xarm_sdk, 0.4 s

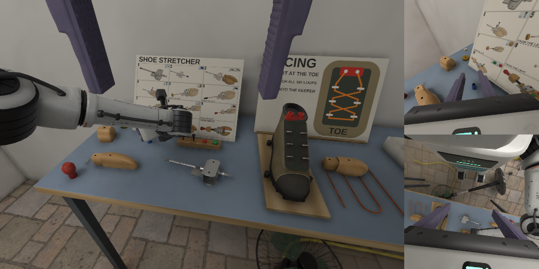R 303 34 377, 0 0 -100, 0 100 0, 128. L 687 251 60, 60 62 -50, 72 -70 0, 40. Base. Head 4 36. Camera 158 7 425, 81 6 -58, 8 -100 0
right.set_servo_cartesian([302.7, 34.3, 377.1, 179.9, 0.0, -180.0])
right.set_gripper_position(850)
left.set_servo_cartesian([687.1, 250.7, 60.2, 179.9, -59.9, 45.8])
left.set_gripper_position(264)
base.move(0.0, 0.0, 0.0)
head.move(4.3, 35.5)

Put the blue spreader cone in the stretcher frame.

left.set_servo_cartesian([684.2, 244.6, 29.4, 179.8, -59.9, 45.8])
base.move(-0.2, 0.0, 0.0)
